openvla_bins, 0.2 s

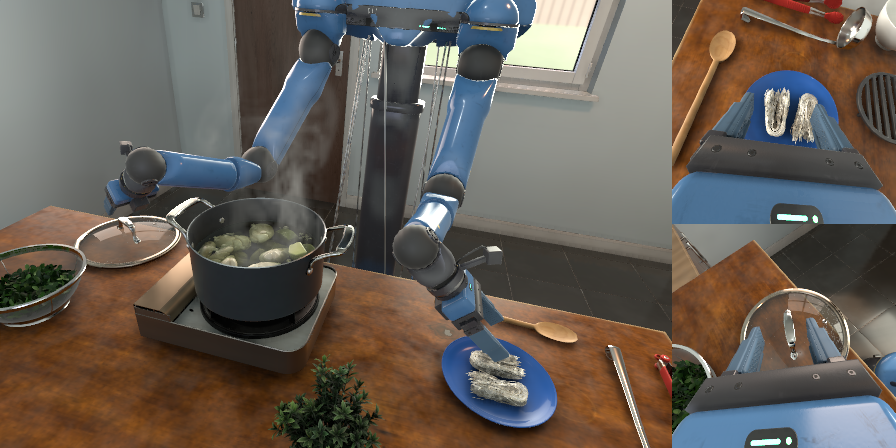R -518 -49 963, -60 30 74, 66 -33 67, 60. L 285 197 702, 68 71 18, -26 46 -85, 80. Camera 594, 6 -87 -49

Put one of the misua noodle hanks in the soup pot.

128 128 128 128 128 128 163 142 142 138 129 127 129 146
